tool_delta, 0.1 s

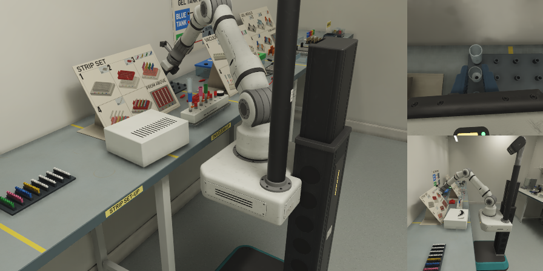R -221 533 1743, -57 76 30, 47 0 88, 23. Base. Camera 1463, -1 43 90, 100 2 0

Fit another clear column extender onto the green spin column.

R510501487500500500497 B500500500
